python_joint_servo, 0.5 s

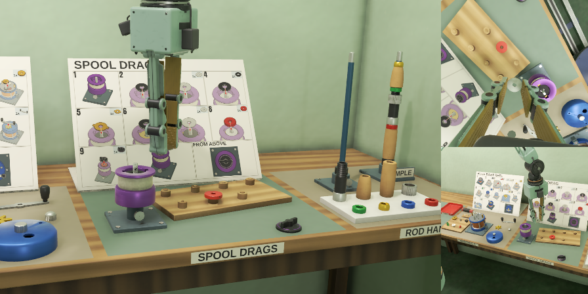R joints 42 46 108 0 25 90, 584 -506 925, 1 -1 -100, -74 67 -2, 34. Torso joints 221. Camera -459 -206 1170, 90 -36 -23, -36 -93 4
arm.servo_j([0.740, 0.805, 1.887, -0.003, 0.431, 1.569])
arm.gripper.move(0.034)
torso.move(0.221)

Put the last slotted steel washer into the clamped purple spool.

arm.servo_j([0.718, 0.758, 2.038, 0.000, 0.347, 1.897])
arm.gripper.move(0.027)
